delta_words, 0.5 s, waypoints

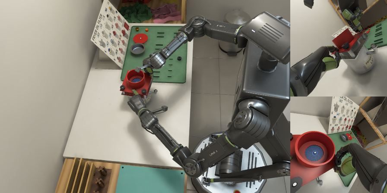R -86 1162 968, 0 100 0, -41 0 91, 27, tips 13 24 124, 24 65 125, 7 66 125, -10 43 55, -22 42 51. L -164 1214 809, -28 82 51, 40 58 -71, 0, tips 33 -78 95, 29 -112 120, 5 -40 64, -10 -38 58, -22 -37 55. Base. Camera 2087, -8 82 57, 100 9 0

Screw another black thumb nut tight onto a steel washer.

R right 2 up 2 away 1 ccw 39 close 19t502505501i500497500m500496500r500497511l501497509 L down 2 tipnear 1t500500500i500505502m500500500r500500500l500500500 B500500500
